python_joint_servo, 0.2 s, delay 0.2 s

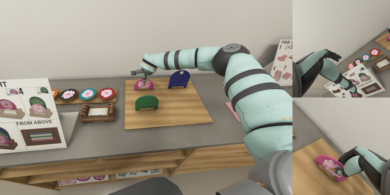R joints 92 48 -98 77 -133 61 -120, 648 -199 88, 0 1 -100, 98 -21 0, 11, tips 13 28 105, 18 52 106, 3 52 106. L joints 129 79 -74 98 138 -116 89, 448 226 495, 0 0 -100, -100 0 0, 81, tips 13 10 103, 18 -89 104, 3 -90 105. Torso joints 274. Base. Head -18 42. Camera 121 -26 541, 64 -23 -74, -31 -95 3
right.servo_j([1.609, 0.845, -1.710, 1.342, -2.328, 1.060, -2.089])
right.gripper.move(0.011)
right.move_thumb(0.013, 0.028, 0.105)
right.move_index(0.018, 0.052, 0.106)
right.move_middle(0.003, 0.052, 0.106)
left.servo_j([2.248, 1.371, -1.289, 1.718, 2.408, -2.021, 1.545])
left.gripper.move(0.081)
left.move_thumb(0.013, 0.010, 0.103)
left.move_index(0.018, -0.089, 0.104)
left.move_middle(0.003, -0.090, 0.105)
torso.move(0.274)
base.move(0.000, 0.000, 0.000)
head.move(-0.317, 0.737)

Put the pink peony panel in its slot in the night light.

right.gripper.move(0.000)
right.move_thumb(0.014, 0.037, 0.103)
right.move_index(0.017, 0.041, 0.103)
right.move_middle(0.003, 0.046, 0.106)
head.move(-0.316, 0.736)
